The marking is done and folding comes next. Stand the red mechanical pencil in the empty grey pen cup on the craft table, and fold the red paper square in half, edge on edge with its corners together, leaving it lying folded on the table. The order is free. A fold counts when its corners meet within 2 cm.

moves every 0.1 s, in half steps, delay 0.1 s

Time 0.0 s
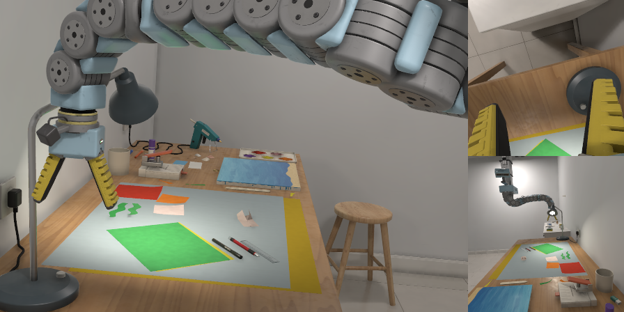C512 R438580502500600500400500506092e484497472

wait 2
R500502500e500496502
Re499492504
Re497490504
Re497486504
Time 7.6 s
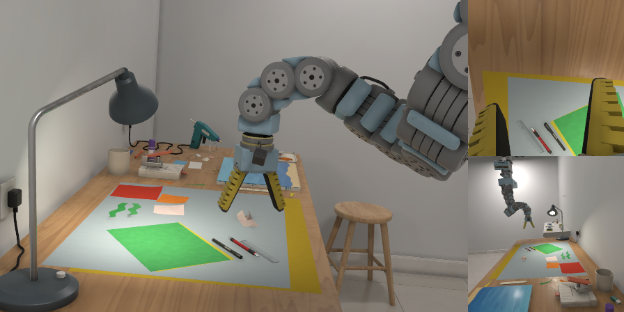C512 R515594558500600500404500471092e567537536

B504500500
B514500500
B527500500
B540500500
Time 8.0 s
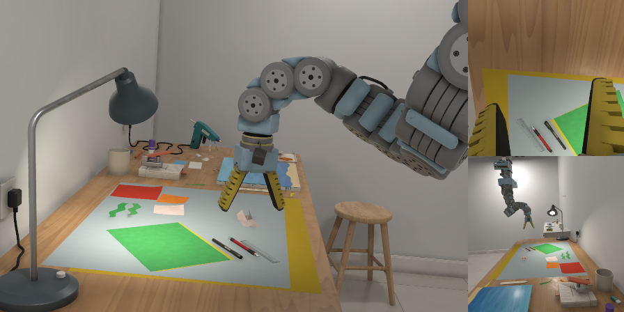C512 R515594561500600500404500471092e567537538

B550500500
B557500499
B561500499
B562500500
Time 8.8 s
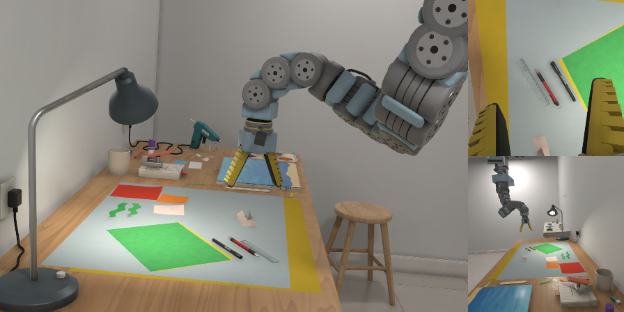C512 R518594609500600500404500472092e570537585

B520500499
hold
hold
hold
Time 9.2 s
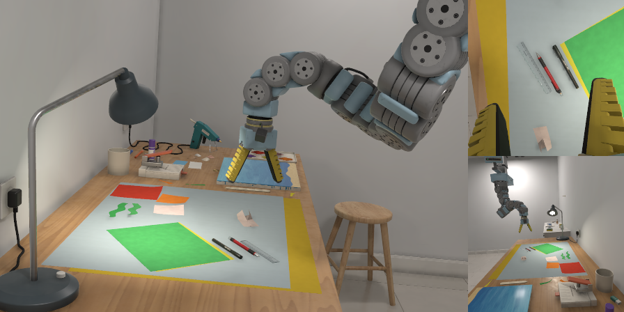C512 R519594617500600500404500472092e570537595

hold
hold
R500504502500500500460
R496528511500494500460
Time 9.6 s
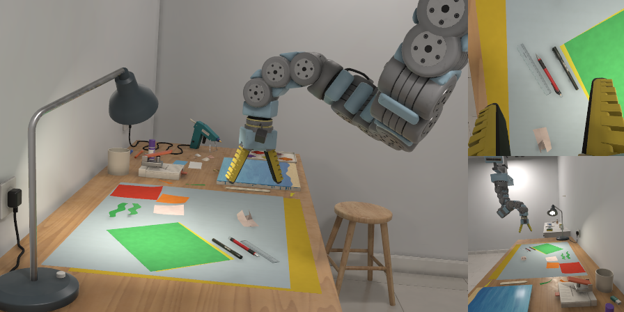C512 R519594616500600500404500472092e570537594

R492554523500488500460
R491574529500484500460
R488582534502482502500
R487586536502480500500
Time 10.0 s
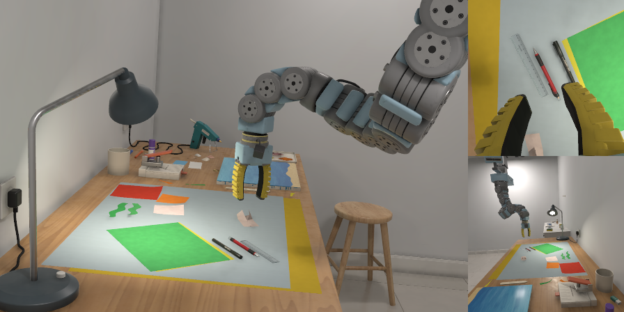C512 R517609623500600499408499461040e565545593

R487584536502482500500
R489570528502484500500
R494550521504488501500
R498526512
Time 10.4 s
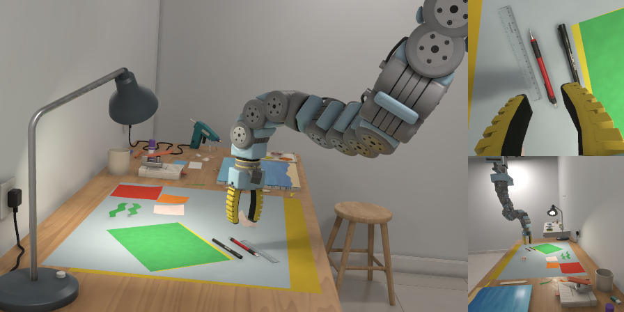C512 R515623629500600498413499451040e557550591

R499510504504498501500
hold
hold
hold
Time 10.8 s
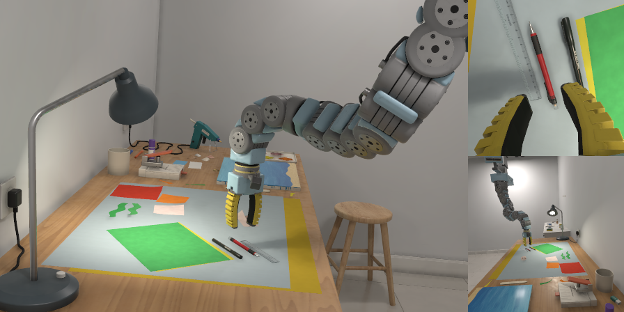C512 R514625630500600500413500450040e555552591

hold
R495512503500500500480
R492522509
R490526510
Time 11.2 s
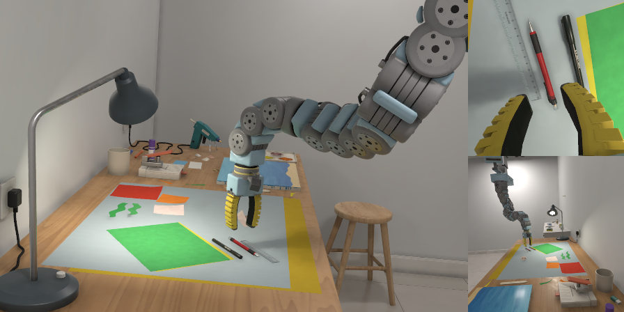C512 R514627630500600500414500450035e554552590

R494526511500500500500
R490524510
R490524510
R495526505
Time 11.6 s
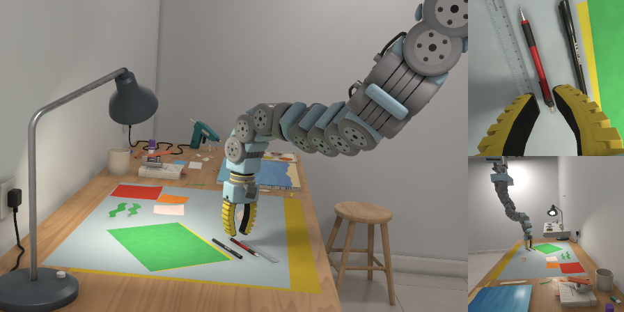C512 R512633633500600499414499450022e548554590

R498526502
R500522502
R498516502
R500512500
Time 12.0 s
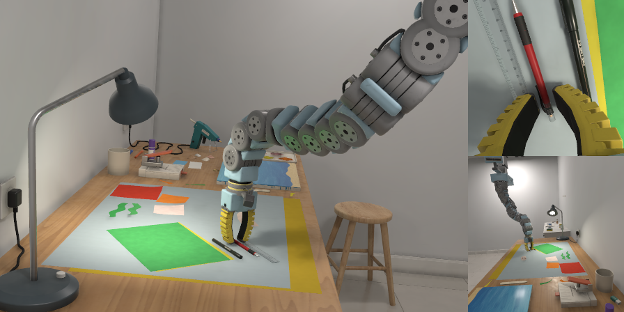C512 R511638633500600500414500450022e543555589

R502512498
R502512498
hold
hold
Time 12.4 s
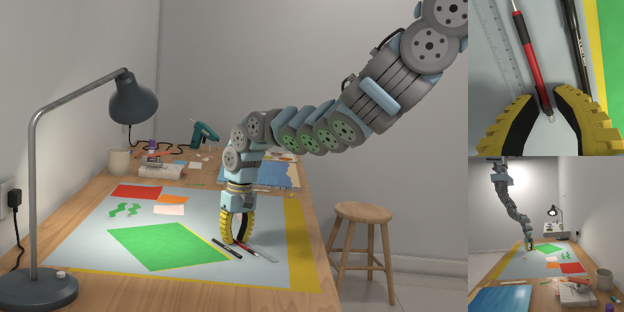C512 R511638633500600500414500450022e543555589

R503512496500500500490
R503512496500500500490
R503512496500500500490
R503510496500500500492
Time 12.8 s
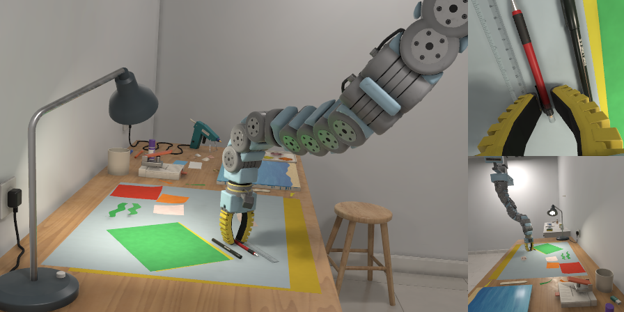C512 R511638634500600500414500449015e543555589

R503510496500500500492
hold
hold
hold
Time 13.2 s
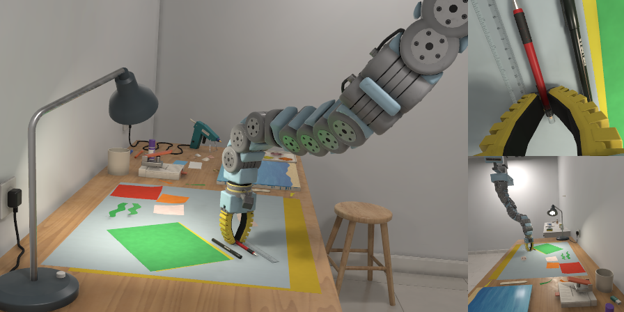C512 R511639634500600500414500449007e543555589

hold
hold
hold
hold
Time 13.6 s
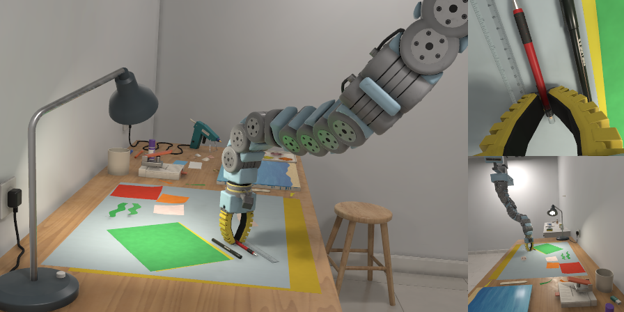C512 R511639634500600500414500449007e543555589

hold
hold
hold
hold
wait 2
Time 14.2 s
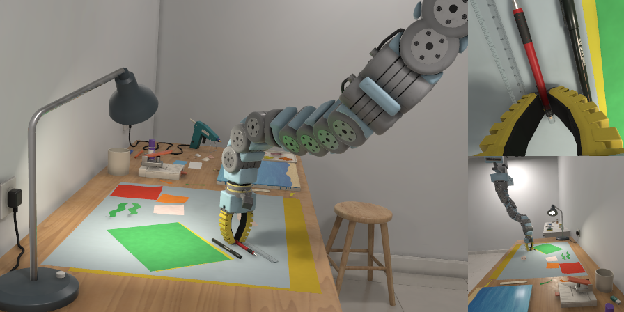C512 R511639634500600500414500449007e543555589

hold
hold
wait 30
R505496497
R505472497e511488504
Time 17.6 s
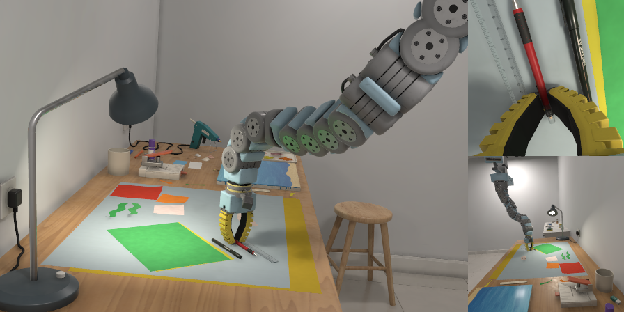C512 R511639633500600500414500449007e543555589

R504450503502500500500
R501438506506502503500
R506438509511504506500
R508440510519506510500
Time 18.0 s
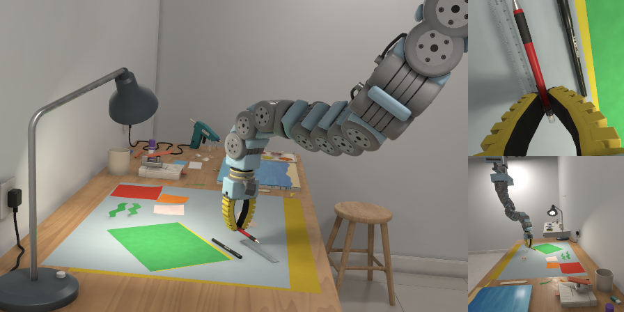C512 R512628634498600504413501450007e549553590

R508440512522508512500
R512438514528508515500
R513432519534508516500
R514432515534510516500
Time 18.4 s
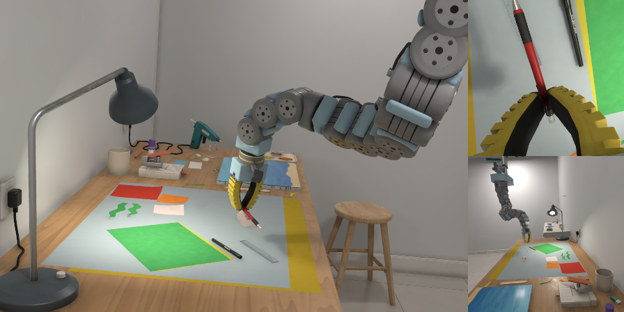C512 R514614637490597524410502456007e566550590

R512436512533510518500e568490484
R510438514531508518500e554504482
R510452512524506515500e540514481
R504466509517504509500e523514484
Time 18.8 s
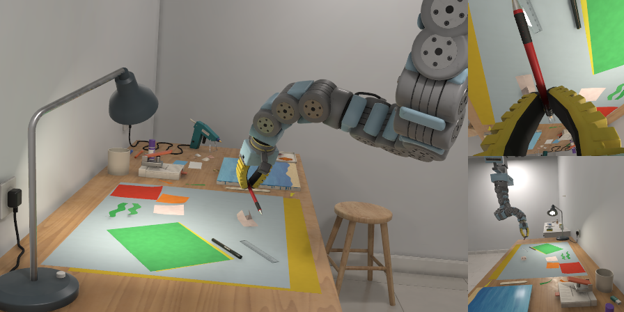C512 R517599640481585549407500463007e581548586

R505484505
R500496500502500502500
hold
hold
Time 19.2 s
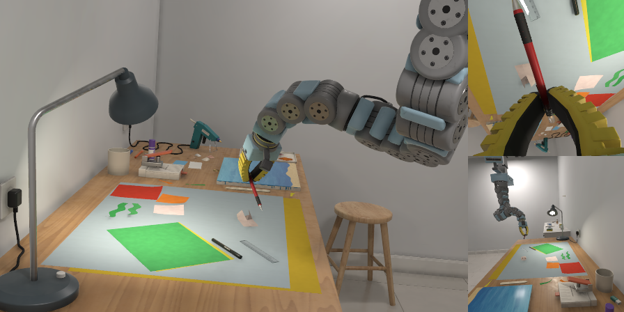C512 R517597641480583552407500464007e583549585

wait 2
B501500501
B505500504
B511500508
B516500511
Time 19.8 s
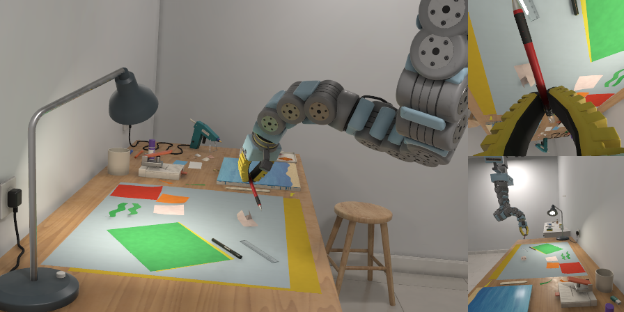C512 R517597641479583552407500463007e582549586

B521500514
B525500518
B530499521
B534498523
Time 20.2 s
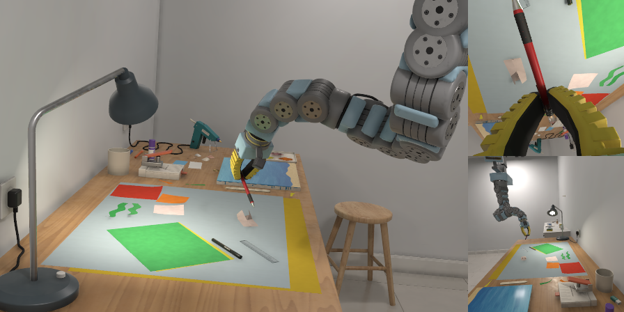C512 R511597647477583551409500459007e579549594

B538498526
B542497529
B547495531
B551493534
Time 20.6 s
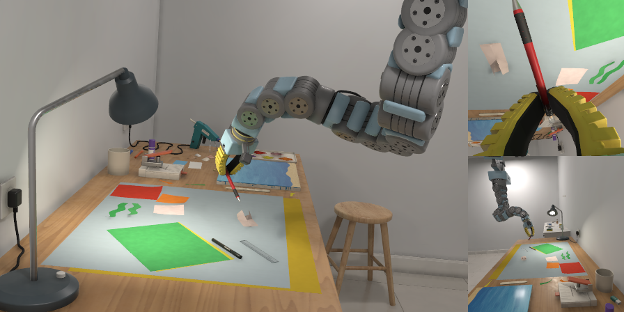C512 R500597656473583549412500452007e572549609

B554492536
B557490538
B560488539
B563485541
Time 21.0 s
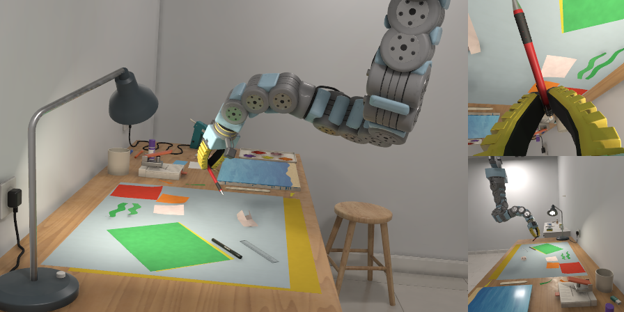C512 R487597669468583546418500443007e564549630

B564482543
B566480544
B567478545
B568474545
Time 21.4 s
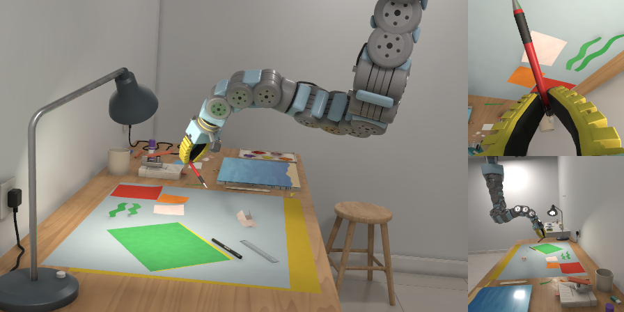C512 R472597683462583541426500433007e554549655

B567471546
B566469546
B565467546
B564465545
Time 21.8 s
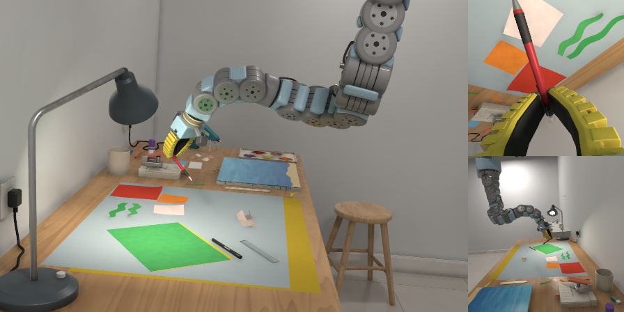C512 R459597697457583535436500423007e544549680

B562463545
B559462545
B556461544
B553460542
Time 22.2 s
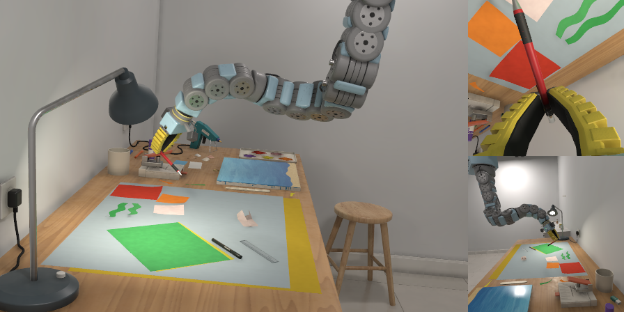C512 R449597709453583529448500415007e535549703

B550460540
B546461539
B542462537
B538463535
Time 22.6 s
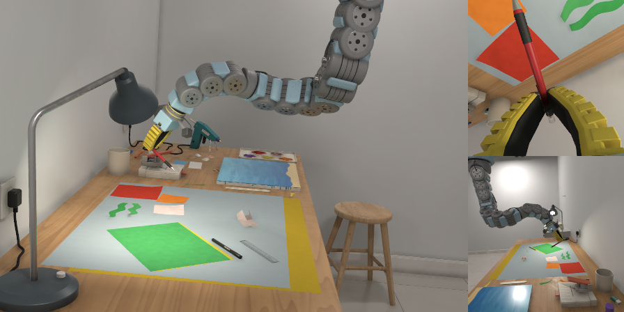C512 R442597717449583523459500409007e528549723

B535464533
B531466531
B527469528
B524472525
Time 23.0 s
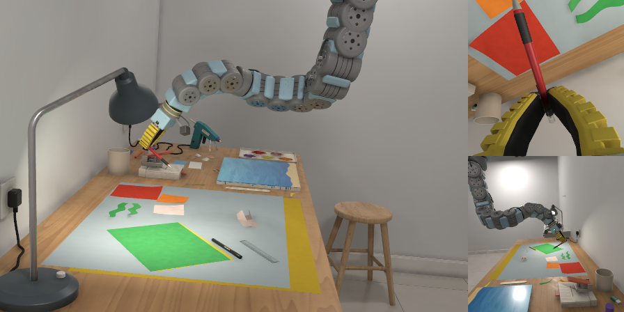C512 R438597723447583518468500405007e523549738

B520475522
B517478519
B514481516
B511484513
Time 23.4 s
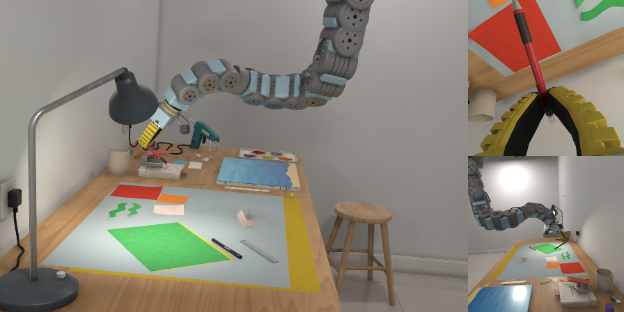C512 R437597726446583514475500403007e521549747

B508489510
B505493507
B503496504
hold
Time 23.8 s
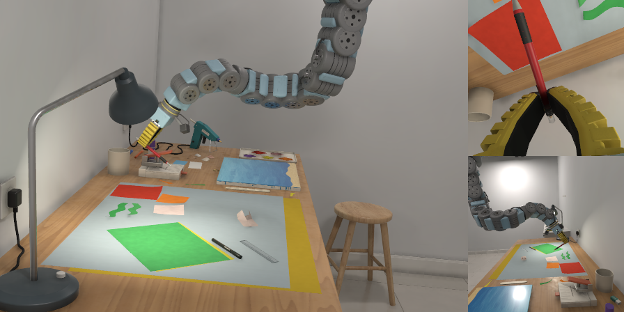C512 R436597727446583512478500402007e520549750

hold
hold
hold
R498500505
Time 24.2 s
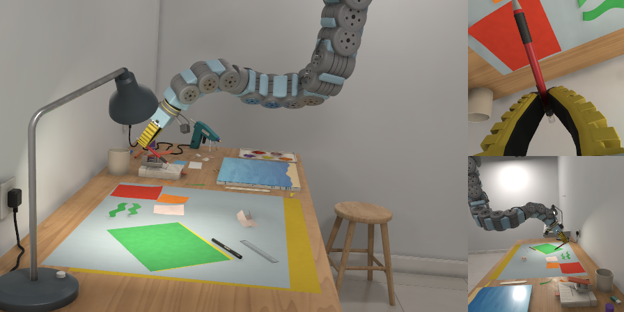C512 R436597727446583512478500402007e519549751

R489496524502504506500e505514502
R476492550506508513500e511530500
R465488571507510517500e511530506
R460486585509512520500e510514518
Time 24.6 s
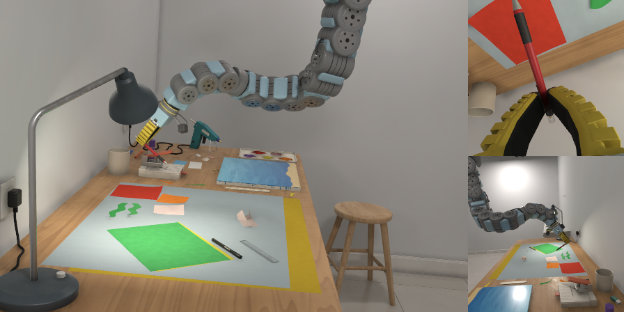C512 R433596735441579516475501403007e521553751

R456486591509514522500
R456484591510514524500
R457484592512514523500
R459484592512514523500e498522505
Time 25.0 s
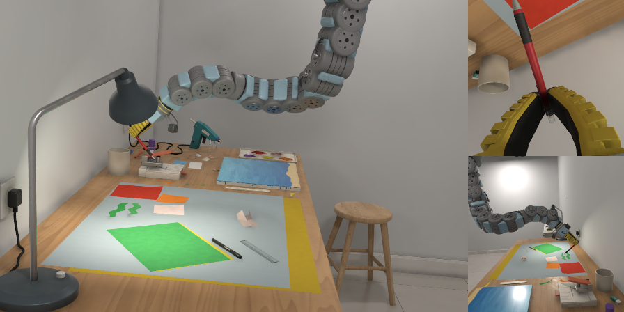C512 R423593754432568528465502407007e521555755

R457484592510514524500
R457484592510514524500
R457482592512514523500
R455480589513512525500
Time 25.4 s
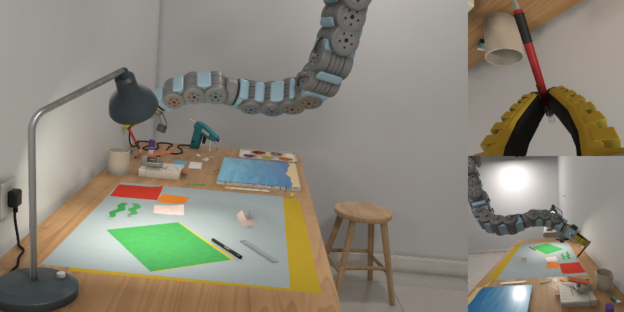C512 R415590772426556538456503410007e519558756

R454482591511514526500
R459484592510514524500
R462494584509514520500
R468512568509510516500
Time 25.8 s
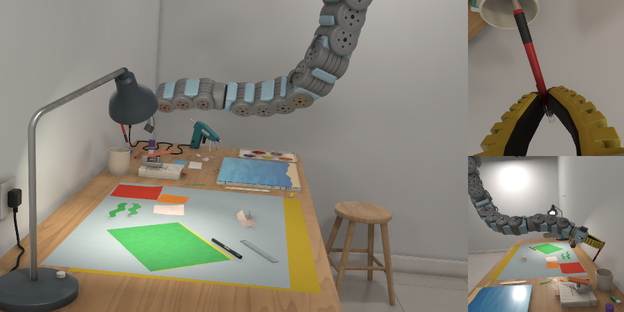C512 R404586795422538551445501416007e509560753

R478536540507506510500
R492556517
R502564499
R507560495
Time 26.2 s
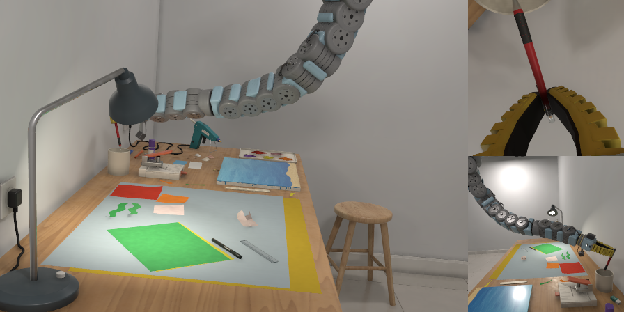C512 R400593803422531555442500418007e503562749

R508554494
R507544495
R503534497
R502528499
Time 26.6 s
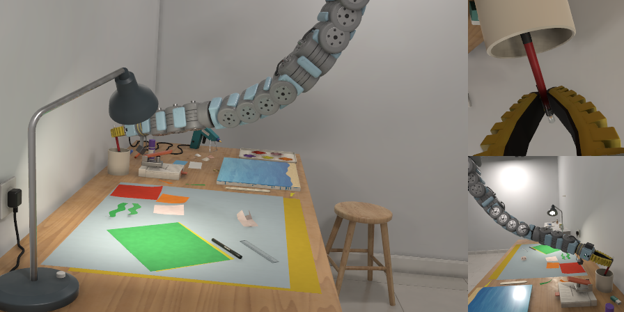C512 R401605801423531555442500419007e504570747

R501524497
R501524497
hold
R500506500
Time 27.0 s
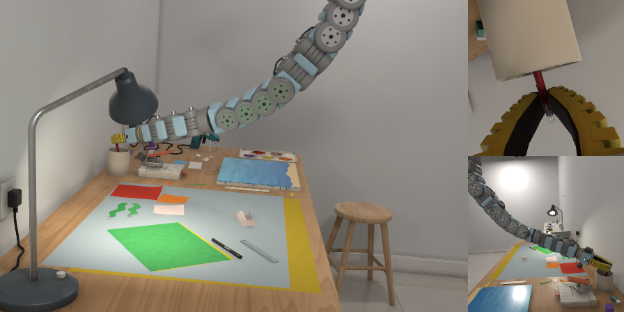C512 R402611801422531555442500418007e503572746

hold
R500502500
hold
hold
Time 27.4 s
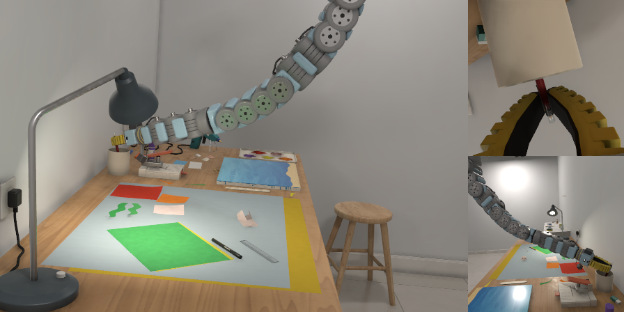C512 R402611801422531555442500418007e503572746

R500500500500500500540
R500500500500500500540
R500500500500500500535
hold
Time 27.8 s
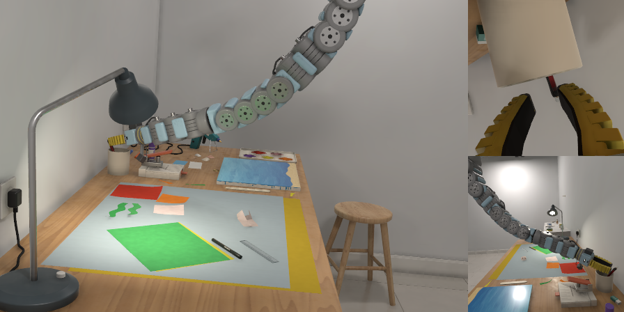C512 R402611801422531555442500418042e503572747

hold
hold
R502498499
R512492493
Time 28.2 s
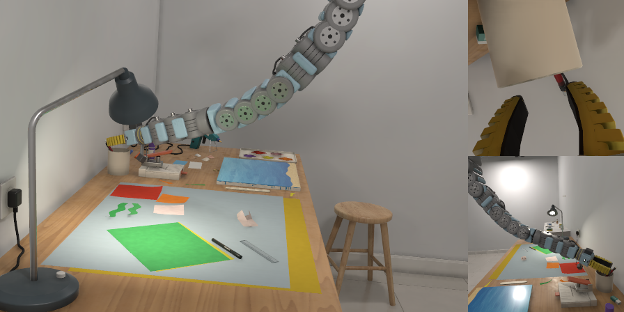C512 R402611801422531555442500418050e503572747

R523486483
R530482478
R533478471496504500500
R543482458489510496500e544526466
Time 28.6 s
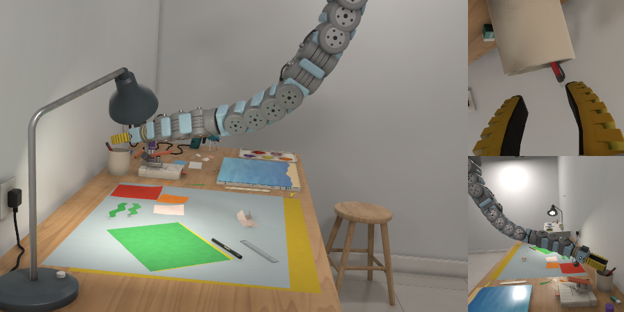C512 R407608797423532555442500419050e509574746

R545492443480516489500e530520448
R543496433465528485500
R535514424456532480500
R529522425456534478500
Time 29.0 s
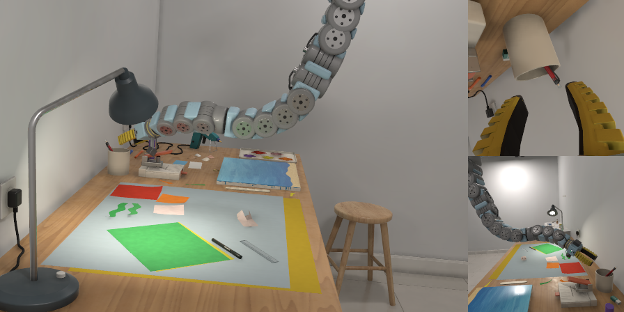C512 R417608782437553557429489431050e514576734

R528522427456534478500
R528522427455534476500
R526518428455536476500
R526518428454536474500
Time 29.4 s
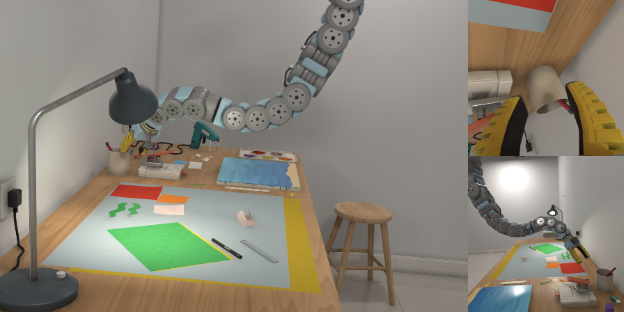C512 R422613768457576549414483452050e507570727

R529520425452534475500
R528518427452534475500
R528520427454534474500
R526518430457534475500
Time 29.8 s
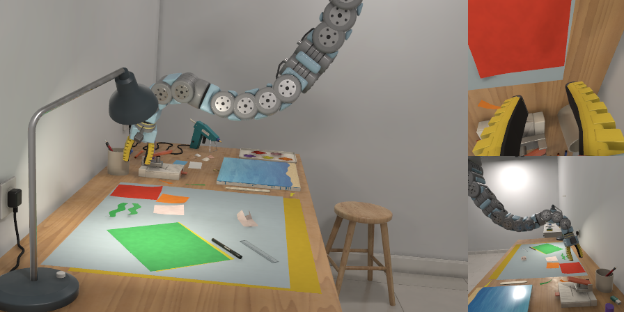C512 R428617751482595526403487480050e497561723

R523514436460530478500
R518510451469524483500
R515506470477516488500
R507502486
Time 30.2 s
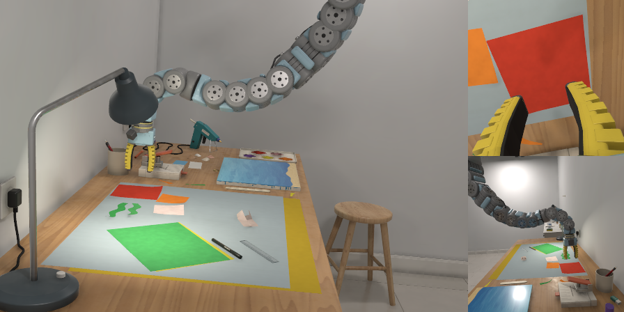C512 R433621739498600503400498502050e490555726

hold
R500500500
hold
R496510502
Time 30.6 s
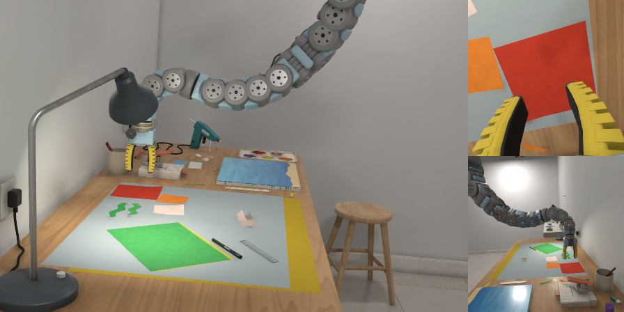C512 R433621738500600500400500503050e489554728

R490536502
R484554503
R481558502
R483556501
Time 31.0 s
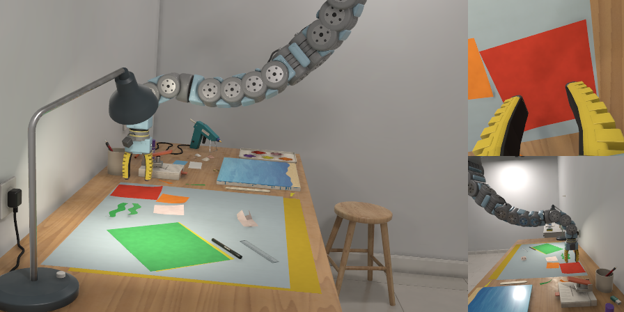C512 R431629738500600500400500503050e487554730

R486540502
R492526501
R497518499
R501514497
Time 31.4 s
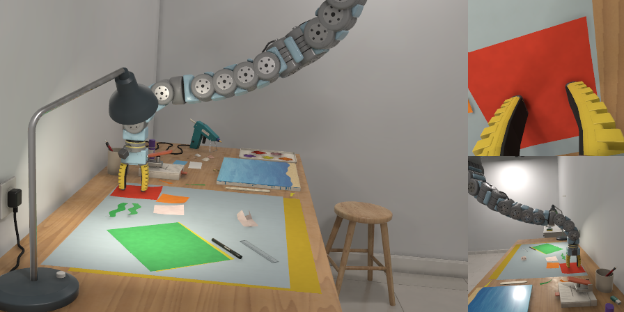C512 R428638739500600500400500503050e481551735

R502508499
hold
hold
R504508498499498498500e497502499
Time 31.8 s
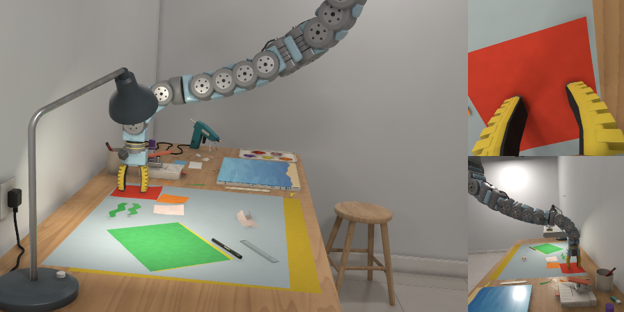C512 R428638739500600500400500503051e481550735

Re490496502
hold
hold
hold
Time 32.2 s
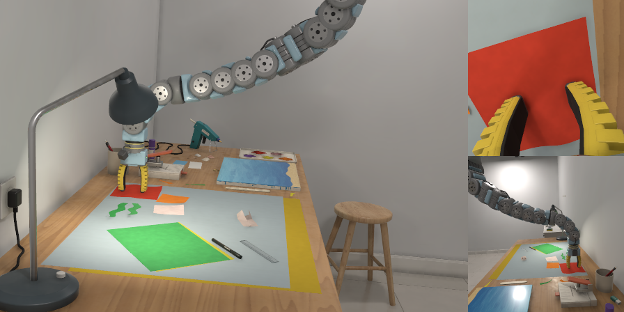C512 R428638739501600500400501503050e480550735

R504508498499500498490
R504510498499500498490
R506510498499500498490
hold
